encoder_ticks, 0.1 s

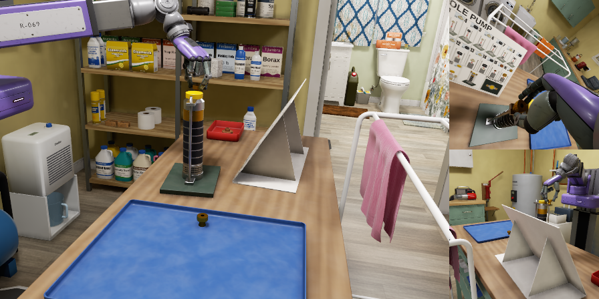R joints -32 99 75 -30 -78 56, 620 265 285, -2 0 -100, 92 -39 -1, 29, tips 15 25 122, 24 69 123, 6 69 123, -8 28 65, -17 31 56. Torso joints 705. Base. Camera 908 -838 503, -17 92 -34, 98 19 5
1680,3169,75,1705,1159,2688,29,15,25,122,24,69,123,6,69,123,-8,28,65,-17,31,56,705,0,0,2048

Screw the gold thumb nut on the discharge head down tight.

1736,3173,45,1884,1309,2330,32,16,23,122,24,71,123,6,71,123,-8,28,69,-17,31,62,705,0,0,2048
